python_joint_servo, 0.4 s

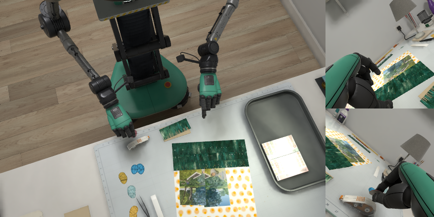R joints -10 20 -14 112 0 -29 17, 480 -156 95, 47 10 -88, 86 17 48, 0, tips 15 40 126, 16 53 126, 6 43 69, -10 41 61, -21 40 55. L joints 10 48 -42 116 -17 -32 63, 488 127 141, 51 -17 -84, -80 26 -54, 38, tips 15 -11 124, 15 -83 125, 6 -44 74, -10 -41 66, -21 -39 59. Torso joints 328. Camera 738 -115 1048, -31 10 -94, 32 95 0
right.servo_j([-0.179, 0.341, -0.245, 1.951, 0.002, -0.504, 0.294])
right.gripper.move(0.000)
right.move_thumb(0.015, 0.040, 0.126)
right.move_index(0.016, 0.053, 0.126)
right.move_middle(0.006, 0.043, 0.069)
right.move_ring(-0.010, 0.041, 0.061)
right.move_little(-0.021, 0.040, 0.055)
left.servo_j([0.173, 0.841, -0.727, 2.022, -0.300, -0.556, 1.103])
left.gripper.move(0.038)
left.move_thumb(0.015, -0.011, 0.124)
left.move_index(0.015, -0.083, 0.125)
left.move_middle(0.006, -0.044, 0.074)
left.move_ring(-0.010, -0.041, 0.066)
left.move_little(-0.021, -0.039, 0.059)
torso.move(0.328)

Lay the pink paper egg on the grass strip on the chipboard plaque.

right.servo_j([-0.063, 0.248, -0.410, 1.864, -0.031, -0.505, 0.238])
right.gripper.move(0.001)
right.move_thumb(0.015, 0.050, 0.123)
right.move_index(0.017, 0.047, 0.124)
right.move_middle(0.006, 0.044, 0.069)
left.move_thumb(0.015, -0.011, 0.125)
